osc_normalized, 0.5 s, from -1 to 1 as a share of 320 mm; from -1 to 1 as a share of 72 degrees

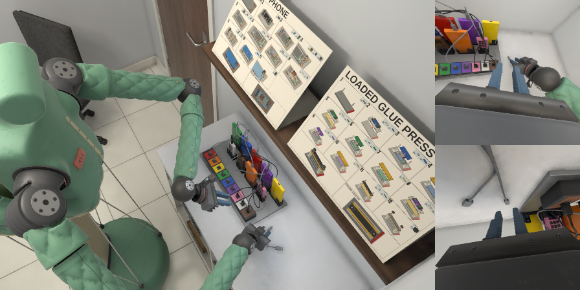R 791 -157 51, 54 46 -71, -65 76 0, 23. L 633 -96 282, 76 2 -65, 9 -99 8, 23. Base. Camera 578 -699 1625, 3 54 -84, 100 -9 -3

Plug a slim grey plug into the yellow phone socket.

[0.062, 0.051, -0.107, 0.002, 0.003, -0.010, 0.57, 0.003, 0.001, -0.003, 0.000, 0.000, 0.000, 0.59, 0.000, 0.000, 0.000]
